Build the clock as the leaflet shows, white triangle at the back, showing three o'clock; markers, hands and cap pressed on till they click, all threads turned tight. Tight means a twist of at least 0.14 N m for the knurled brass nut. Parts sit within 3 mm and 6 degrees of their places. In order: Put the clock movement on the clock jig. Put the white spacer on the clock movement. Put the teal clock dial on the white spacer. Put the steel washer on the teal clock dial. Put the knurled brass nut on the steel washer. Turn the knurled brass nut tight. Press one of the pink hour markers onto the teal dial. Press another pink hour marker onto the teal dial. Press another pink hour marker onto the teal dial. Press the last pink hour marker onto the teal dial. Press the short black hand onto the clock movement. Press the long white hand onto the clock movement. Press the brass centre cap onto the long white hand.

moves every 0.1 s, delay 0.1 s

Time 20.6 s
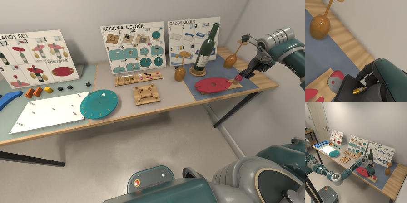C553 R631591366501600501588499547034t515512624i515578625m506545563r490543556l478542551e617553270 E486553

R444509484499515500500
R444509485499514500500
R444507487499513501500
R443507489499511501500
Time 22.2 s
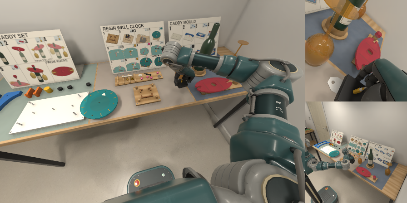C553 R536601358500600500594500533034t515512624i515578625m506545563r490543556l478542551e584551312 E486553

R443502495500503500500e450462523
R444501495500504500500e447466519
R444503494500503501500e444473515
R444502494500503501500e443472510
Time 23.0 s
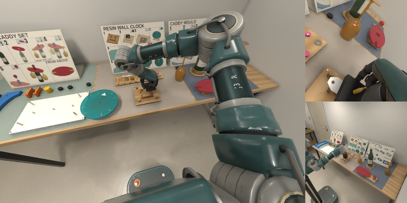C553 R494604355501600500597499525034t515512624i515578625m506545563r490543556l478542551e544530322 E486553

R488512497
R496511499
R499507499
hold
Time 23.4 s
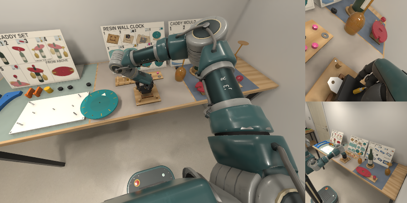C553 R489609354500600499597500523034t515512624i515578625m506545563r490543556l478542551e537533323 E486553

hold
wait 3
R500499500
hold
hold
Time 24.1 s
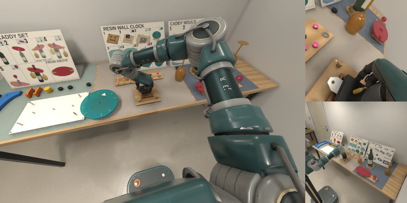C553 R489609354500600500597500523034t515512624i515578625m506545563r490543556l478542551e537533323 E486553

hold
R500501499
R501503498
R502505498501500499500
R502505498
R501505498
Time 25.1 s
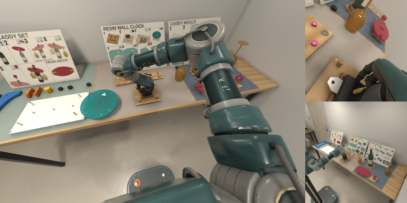C553 R491613354501600500597499523034t515512624i515578625m506545563r490543556l478542551e537535324 E486553

R499505499
R500499499
hold
hold
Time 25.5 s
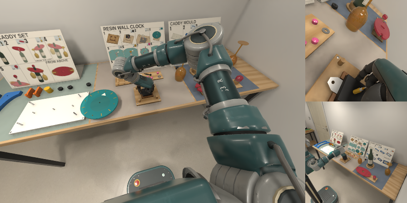C553 R491615354501600500597499523034t515512624i515578625m506545563r490543556l478542551e537536324 E486553

hold
hold
hold
R499499498
hold
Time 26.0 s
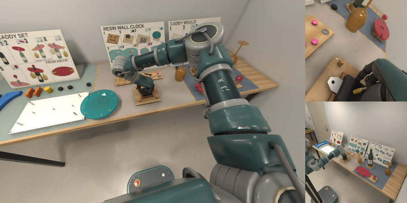C553 R491614354501600500597499523034t515512624i515578625m506545563r490543556l478542551e537536324 E486553

hold
R499499499
hold
R499499499
hold
R499501499
R499504499
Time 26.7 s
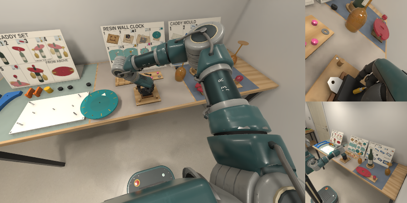C553 R490614354501600500597499523034t515512624i515578625m506545563r490543556l478542551e537536324 E486553

R500506499
hold
hold
hold
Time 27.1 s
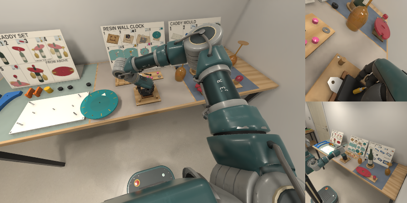C553 R491616354501600500597499523034t515512624i515578625m506545563r490543556l478542551e537537324 E486553

R499500498t500508500i501492499
Rt501500500i500499500
Rt500499500i500501500
Rt500499500i500502500
Rt500498500i500502500
Rt500497500i500503500
Rt500495500i500506500m500499504r500498504l500499503
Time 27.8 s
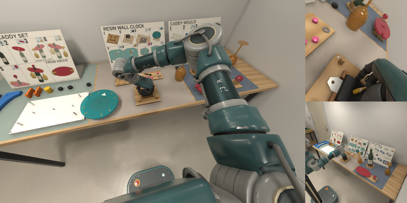C553 R490616354501600500597499523039t515509624i515581625m506545563r490543556l478542551e537537324 E486553

R499499499t500498500m500498507
Rm500498508r500498507l501498506
Rm500500506r500500504l500499504
R500498499m500501504r500500504l500500503
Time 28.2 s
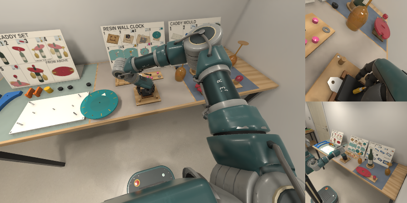C553 R490616354501600500597499523042t515507624i515586625m506543571r490541562l478540556e537537324 E486553

R500492499m500501503r500500502l500500502
R500485499r500500502
R499481499r500500502
R499482499l501500501
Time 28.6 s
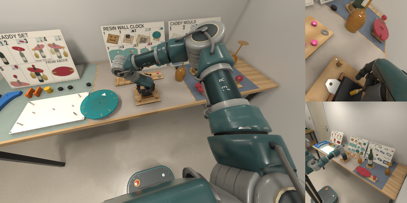C553 R490612354501600500597499523043t515507624i515586625m506544574r490541564l478540558e537535324 E486553

R500489499r500499501
R500496499r500499501
Rl500499501
hold
hold
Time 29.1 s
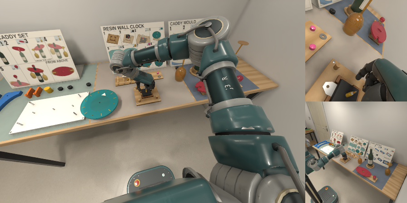C553 R490608354501600500597499523043t515507624i515586625m506544574r490540566l479539559e538533323 E486553

hold
Ri500501500
Rt500496500i500506500
Rt500489500i500513500
Rt500484499i500517499
Rt500485498i500513498
hold
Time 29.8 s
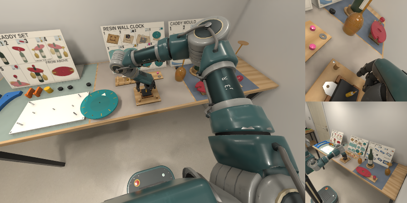C553 R490608354501600500597499523063t515494624i515601625m506544574r490540566l479539560e538533323 E486553

hold
hold
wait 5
R499498499t500502501i500496501
R498490502500498500500t500513502i500490502
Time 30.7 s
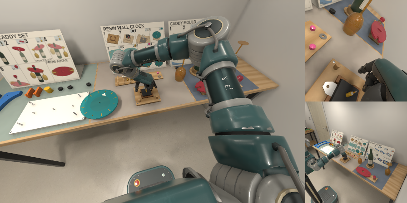C553 R490608354501600500597499523071t515488623i515605624m506544574r490540566l479539560e538533323 E486553

R497483507500495500500t500516500i500485500
R495488517500489500500t500515497i500486496
R493497525500484500500t500511491i500489490
R491503529500481500500t501512484i501489484
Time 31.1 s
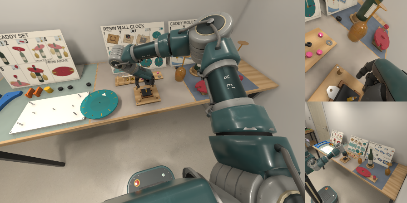C553 R489604359501600500594499533045t515505622i515588623m506544574r490540566l479539560e538531323 E486553

R491504530500481500500i501489487
R491505530501481500500t500511490i501490492
R491505530501481500500t499502499i500501501
R490506529500481500500t500506498i501498498m500500498r500500498l500501499
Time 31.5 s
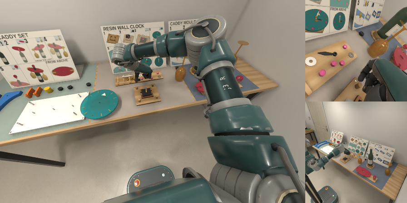C553 R486606372501600500582500557026t516518607i516574608m506544574r490540566l479539560e536532323 E486553

R490506529500481500500t501504499i501496499m500500501r499500500l501500500
R491507530501480500500i500498498m500500501r500500501
R491509530501480501500t500501500i499499500m500500501r500500501l500500501
R491509530501481501500t500500499i500498499m500500499r500500499l500500499
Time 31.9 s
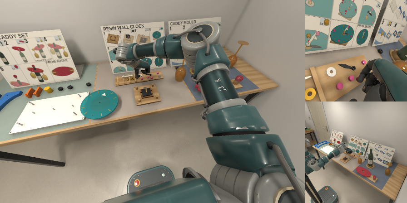C553 R482609386501600500560500580021t517522606i516573607m506544575r490540566l479539560e534537324 E486553

R491509529501481500500t499498500i500498500m500500499r500500499l500501500
R492509526500483500500t500499500i500498500l501500500
R493509522500485501500t500503500i500496500m500500499r500500499l500500499
R495510513501491501500t500501500i500499500m500500501r500500501l500499500
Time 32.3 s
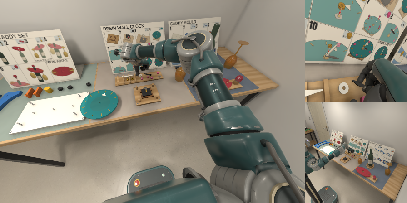C553 R479612397501600499542500591021t516521606i517571607m506544574r490540565l479539559e532541324 E486553

R498511504t500504499i500497499m500500499r500500499l500500499
R499507499t500500501i499502500m500500501r500500501l500500501
Ri500502501
R499500499500500500500t500499501
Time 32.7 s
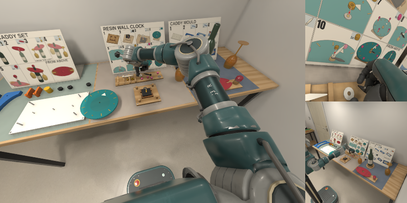C553 R478616399500600500537500593017t516524606i517569607m506544574r490540565l479539559e532544325 E486553

hold
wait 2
R500499498
R500501498
R500505498
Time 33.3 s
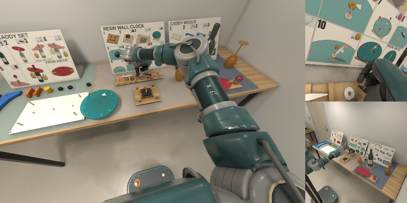C553 R478616399500600500537500593019t516523607i517571608m506544574r490540566l478539560e532544325 E486553

R499510498
R499512498
R499510499
R500507499
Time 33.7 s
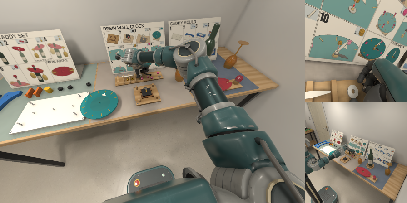C553 R478620399500600500537500593019t516523607i517571608m506544574r490540566l478539560e531546325 E486553

R500504499
R500502498
hold
hold
Rt501503500i500497500
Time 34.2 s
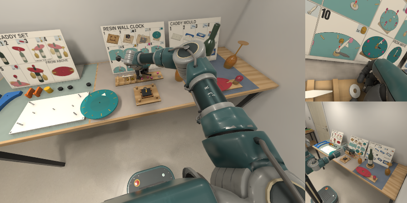C553 R478622399500600500537500593019t516523607i517571608m506544574r490540566l478539560e531547325 E486553

Rt501505500i500495500
hold
R499501498i501495500
Ri500496500
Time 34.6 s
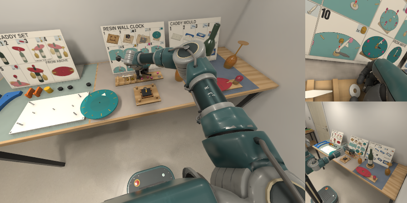C553 R478622399500600500537500593013t517527607i517567608m506544574r490540566l478539560e531547325 E486553

hold
Rt500502500
Rt500500499i500499500
Rt500502499i500496499m500500498r500500498l501500498
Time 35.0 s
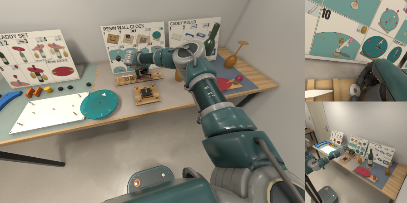C553 R478622399500600500537500593010t517528607i518564607m506544574r490540566l478539560e531547325 E486553

Rt501503499i501496499m500500497r500500497
Rm500500497l501500497
Ri501496499m500500497r500500497
Rm500500497r500500497l500500497
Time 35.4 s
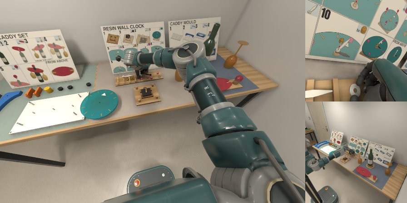C553 R478622399500600500537500593010t517529606i518564607m506544571r490540563l479539557e531548325 E486553

Rm500500497
R499501499m500500497r500500497l500501498
R499499499
R500489497m500500497r500501498l500501498
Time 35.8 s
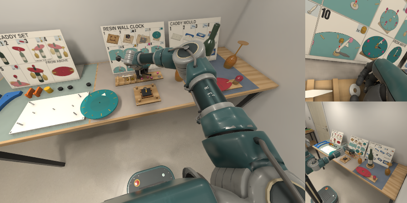C553 R478622399500600500537500593010t517529607i518564608m506544567r490540560l479540554e531548325 E486553

R501479494500502500500
R503477487501509500500
R504483481501515500500t499503498m500501499r500501499l500501499
R505488477500518500500
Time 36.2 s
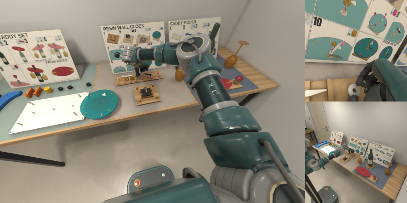C553 R479614395500600501547499588010t518529607i518563608m506544565r490541558l478541553e532542325 E486553

R506489476500518500500
R506489475500518500500r499501499
R506490474499518500500
R505490474499519499500
